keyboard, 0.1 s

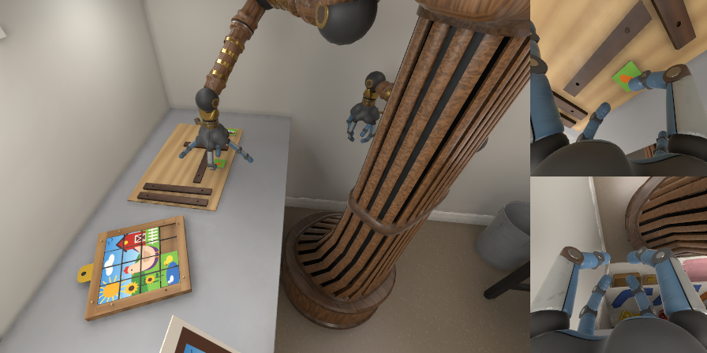R 477 762 1077, 0 100 0, -83 0 -55, 50, tips 0 -35 178, 35 0 179, 0 35 179, -35 0 179. L -193 733 838, 0 100 0, 7 0 100, 52, tips 0 36 166, 146 0 157, 0 -36 166, -146 0 157. Base. Camera 785, 1 70 71, 100 -2 0

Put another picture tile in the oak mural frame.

R> x1 L> d2 f2 w7 x1
